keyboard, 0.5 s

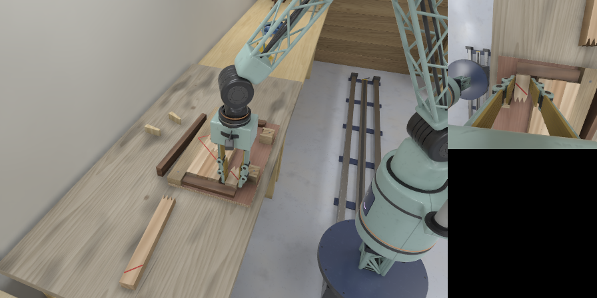R 31 737 700, 0 100 1, -94 0 34, 44. Base. Camera 786, 0 66 75, 100 0 0

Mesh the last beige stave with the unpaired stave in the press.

> a17 r42 s14 z21
